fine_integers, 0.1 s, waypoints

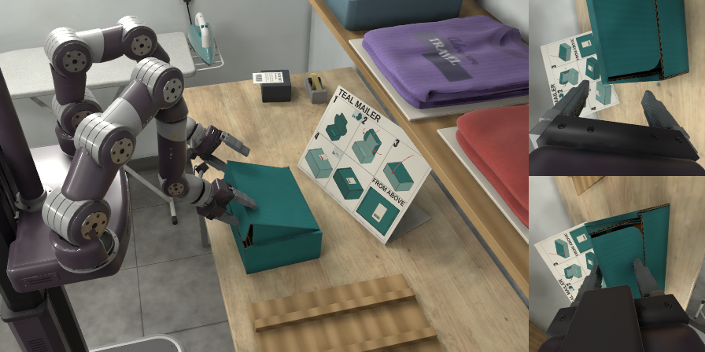R 432 -33 158, 75 0 -66, -66 0 -75, 60. L 458 186 154, 75 -32 -57, -48 32 -82, 94. Base. Camera 233 -1044 1186, 18 73 -66, 97 -24 0
43173,-3319,15836,-17165,17207,-7760,5953,45827,18569,15431,-12055,20545,-10027,9400,0,0,0

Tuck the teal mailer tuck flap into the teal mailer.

40245,-3399,12765,-17422,17242,-7568,5500,45728,19235,15869,-12143,20625,-10092,9400,34,-89,2
